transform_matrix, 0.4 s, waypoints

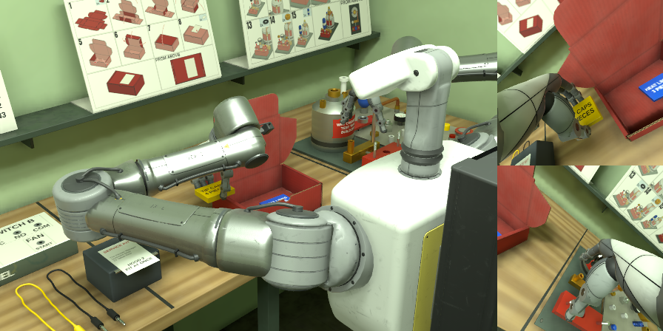R 552 -428 957, 0 0 -100, 99 13 0, 104, tips 9 -10 133, 25 110 136, 6 113 135, -12 114 131. L 553 60 926, 0 0 -100, -100 1 0, 49, tips 13 -17 134, 25 -82 135, 6 -82 135, -11 -83 131. Base. Camera -480 759 1573, 72 -55 -43, -62 -79 -2
right matrix: -0.126 0.992 0.001 0.552 0.992 0.126 -0.001 -0.428 -0.001 0.000 -1.000 0.957; gripper: 0.104; thumb: 0.009 -0.010 0.133; index: 0.025 0.110 0.136; middle: 0.006 0.113 0.135; ring: -0.012 0.114 0.131
left matrix: -0.006 -1.000 0.003 0.553 -1.000 0.006 0.003 0.060 -0.003 -0.003 -1.000 0.926; gripper: 0.049; thumb: 0.013 -0.017 0.134; index: 0.025 -0.082 0.135; middle: 0.006 -0.082 0.135; ring: -0.011 -0.083 0.131
base: 0.000 0.000 0.000

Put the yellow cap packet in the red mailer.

right matrix: -0.126 0.992 0.003 0.551 0.992 0.126 0.000 -0.429 0.000 0.003 -1.000 0.957; index: 0.024 0.112 0.135
left matrix: -0.009 -1.000 0.003 0.550 -1.000 0.009 0.001 -0.088 -0.001 -0.003 -1.000 0.920; gripper: 0.034; thumb: 0.012 -0.040 0.130; index: 0.024 -0.069 0.133; middle: 0.006 -0.075 0.134; ring: -0.011 -0.080 0.131
